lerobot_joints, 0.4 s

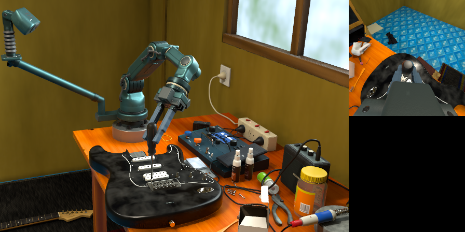R joints -11 44 62 -46 65 87, 457 -96 905, 36 -60 -72, -86 -52 0, 23. Camera 1474 -485 1359, -86 38 -34, 40 92 3
{"j1.pos": -10.8, "j2.pos": 43.9, "j3.pos": 61.6, "j4.pos": -46.3, "j5.pos": 64.9, "j6.pos": 86.7, "grip.pos": 29}

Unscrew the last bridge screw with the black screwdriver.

{"j1.pos": -3.5, "j2.pos": 26.6, "j3.pos": 93.6, "j4.pos": -50.4, "j5.pos": 32.3, "j6.pos": 73.6, "grip.pos": 0}
